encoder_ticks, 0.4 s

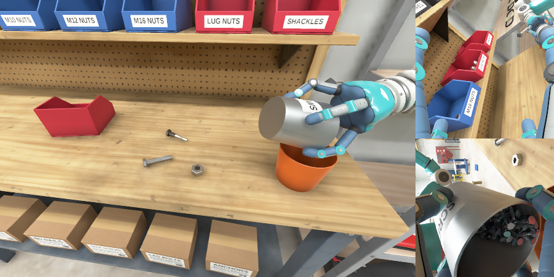R joints 28 15 -6 81 93 -99 149, 426 -99 140, -27 91 -30, -61 -40 -68, 80, tips 0 -48 123, 47 0 123, 0 45 123, -46 0 123. L joints 19 41 31 106 -65 87 -130, 416 349 387, 37 -93 -8, -93 -37 -2, 126, tips 0 73 123, 73 0 123, 0 -73 123, -73 0 123. Torso joints 564. Camera 162 14 292, 79 13 -60, 17 -99 0
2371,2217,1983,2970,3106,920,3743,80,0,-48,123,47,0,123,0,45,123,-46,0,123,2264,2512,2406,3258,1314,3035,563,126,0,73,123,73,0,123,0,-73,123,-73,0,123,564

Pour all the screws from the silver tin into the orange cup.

2368,2207,2008,2922,3151,907,3709,65,0,-34,122,27,0,121,0,26,120,-25,0,120,2263,2512,2407,3258,1314,3035,563,126,0,73,123,73,0,123,0,-73,123,-73,0,123,564
